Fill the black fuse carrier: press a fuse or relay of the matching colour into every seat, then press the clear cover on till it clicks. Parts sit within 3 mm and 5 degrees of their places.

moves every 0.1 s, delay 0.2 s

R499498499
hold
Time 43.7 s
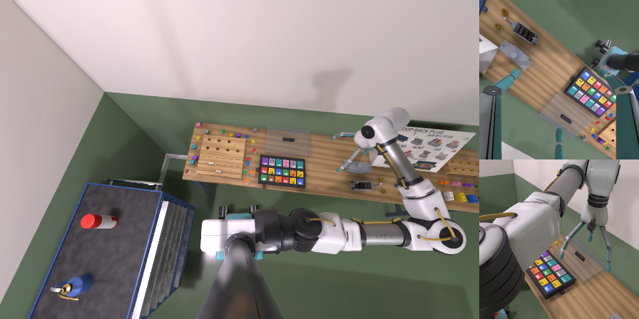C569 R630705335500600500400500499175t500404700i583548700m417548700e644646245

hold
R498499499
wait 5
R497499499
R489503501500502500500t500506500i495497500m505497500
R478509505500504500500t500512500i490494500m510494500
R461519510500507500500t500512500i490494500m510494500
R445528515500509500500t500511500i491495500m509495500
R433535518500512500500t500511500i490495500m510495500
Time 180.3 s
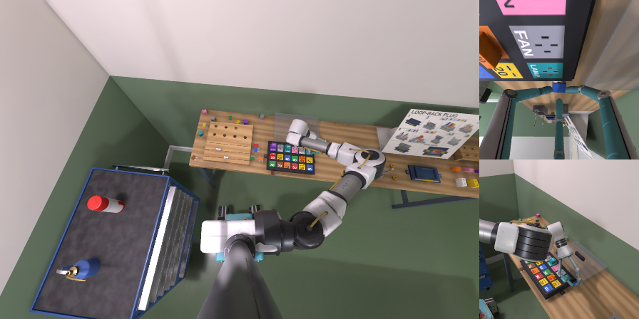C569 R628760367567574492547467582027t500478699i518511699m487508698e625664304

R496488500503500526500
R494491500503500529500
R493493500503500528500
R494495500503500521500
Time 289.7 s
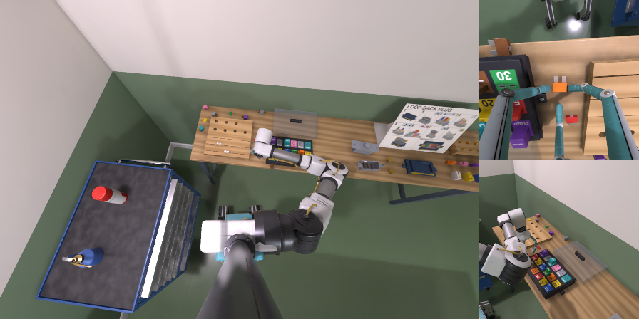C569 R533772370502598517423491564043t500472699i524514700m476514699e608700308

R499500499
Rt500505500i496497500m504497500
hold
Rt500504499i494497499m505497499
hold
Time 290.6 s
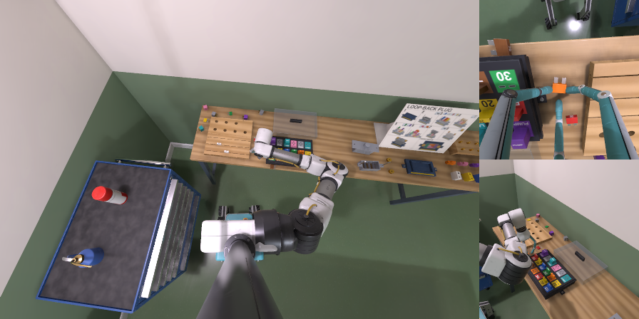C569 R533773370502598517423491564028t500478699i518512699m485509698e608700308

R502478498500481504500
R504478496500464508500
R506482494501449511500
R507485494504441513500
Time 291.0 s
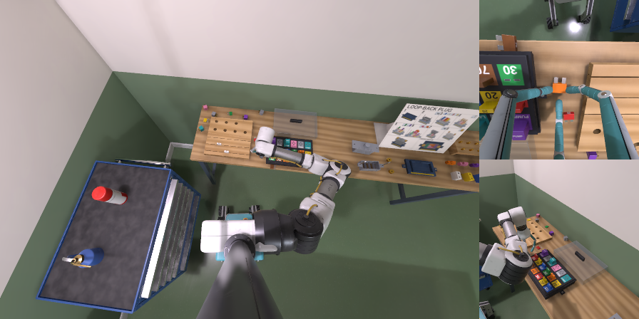C569 R534768369498599517417489554028t500478699i518512699m485508698e610698307

R507487494508438514500
R507488494512439516500
R507489494517439516500
R507489494521441517500
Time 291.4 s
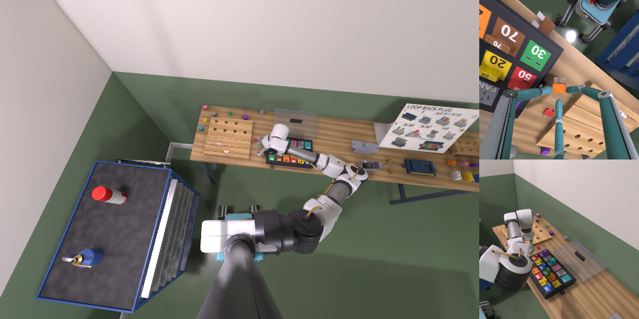C569 R534764367475596513403475493028t500478699i519512699m485509698e621689300

R506493495522448516500
R504499496519459513500
R505504497514473509500i496494499
R509506497508485505500
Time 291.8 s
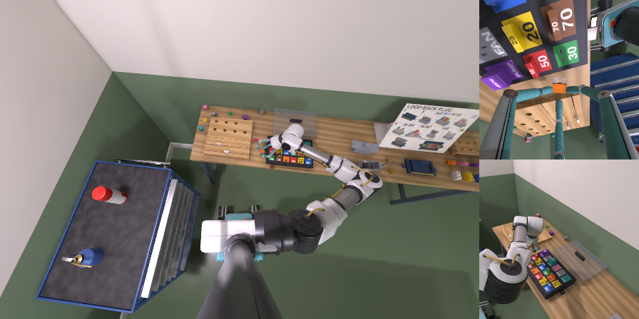C569 R535761365449585508437469429028t500478699i519512699m485508698e630683290

R511504497503494501500
R509500497501498497500e503493498
R505496498499499494500
R503492499499500490500
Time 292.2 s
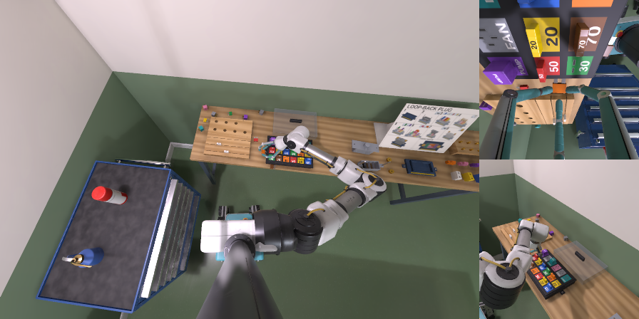C569 R537762365444583507448472419028t500478699i519512700m485508698e631683288

R502491499498500487500
R504490498498500484500
R505491498498500482500
R507492498498500481500
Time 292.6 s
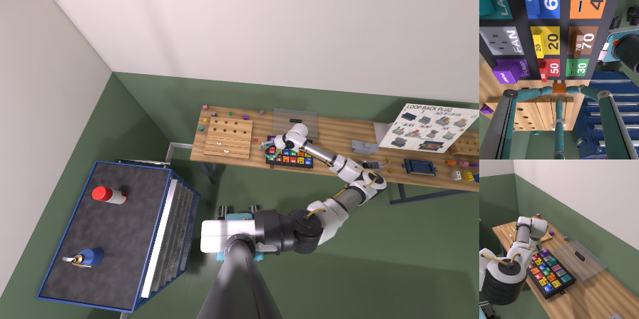C569 R540761364456589505445477420028t500478699i519512700m485508698e630681291

R507494498498500483500
hold
R501493499500501494500
R498486499500503498500
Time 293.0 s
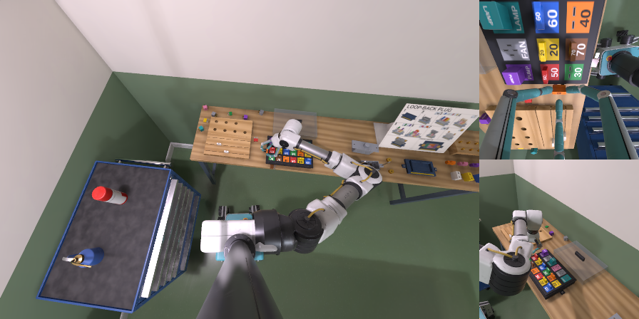C569 R543759364472596503442485420028t500478699i519512700m485508698e628681296

R504480496501514498500
R517479492502532496500
R531481486503548495500
R539483483505558496500
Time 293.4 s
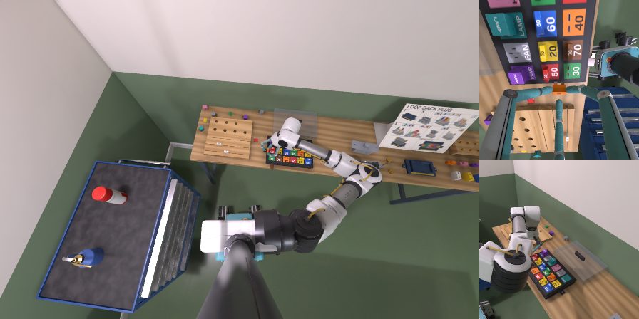C569 R545755363476597507431488428028t500478699i519512700m485508698e629679295

R541484482507561499500
R541484483509562502500
R541485483511562505500
R541486483513562508500
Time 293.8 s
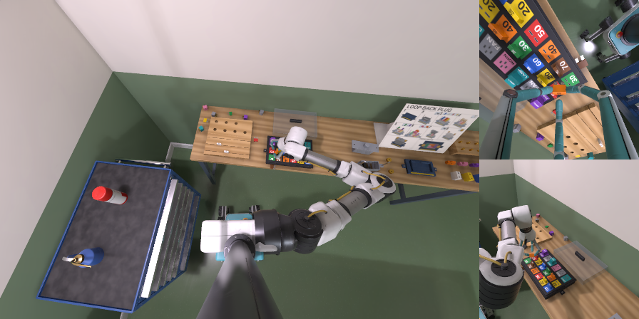C569 R557750360488597523403493477028t500478699i519512700m485508698e634676286

R536493485513555509500
R528503488512543509500
R518513492509528506500
R509520495505515503500
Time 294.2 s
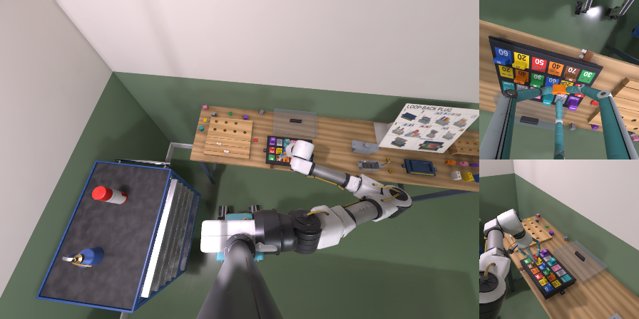C569 R571746357501592540410484540028t500478699i519512700m485508698e640672272

R503518498
R500512499
hold
hold
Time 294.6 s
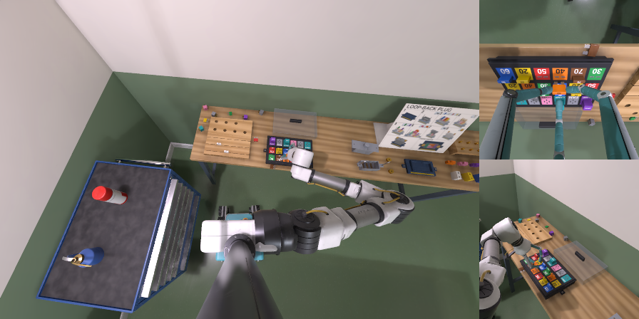C569 R575752356505589544419478555028t500478699i519512700m485508698e641672267

hold
R498504497504499500500
R497508496507498500500
R497510495
R497508496504499500500
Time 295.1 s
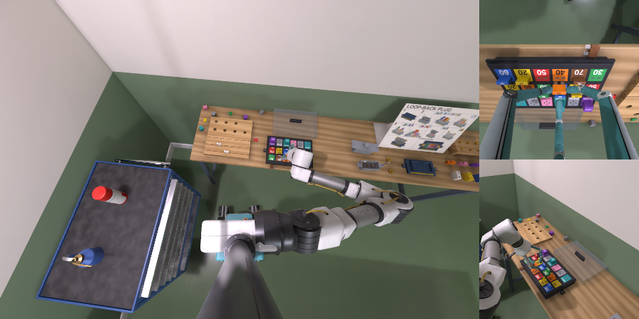C569 R575754355505589546419477554028t500478699i519512700m485508698e641673266

R498505499
R498504501
R499502501
R499502501
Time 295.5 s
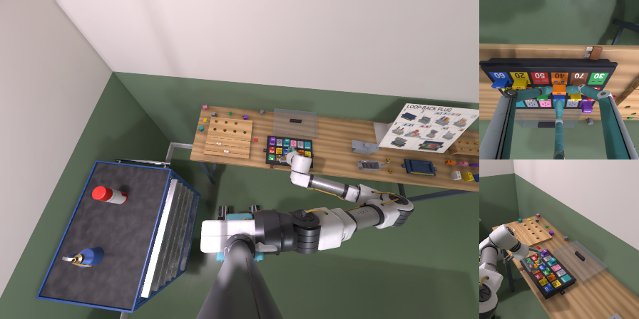C569 R575756355505586550419474552028t500478699i519512700m485508698e641674265

hold
R499502500
R499502499
R499503498
